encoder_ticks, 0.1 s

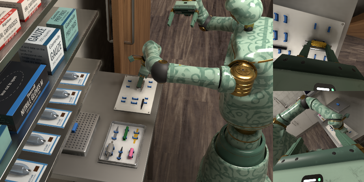R joints 67 34 -16 123 -108 106 -29, 407 -93 324, 4 88 -48, 96 -16 -21, 110. L joints 103 14 -106 86 -127 86 58, 566 41 30, 26 3 -96, 13 -99 0, 49. Torso joints 271. Camera 116 1461 1189, 24 -73 -63, -95 -32 0
2807,2436,1863,3449,816,3254,1724,110,3215,2203,841,3023,600,3024,2709,49,271

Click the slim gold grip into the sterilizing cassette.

2808,2435,1863,3450,816,3254,1725,110,3240,2221,848,3048,611,3040,2702,39,271
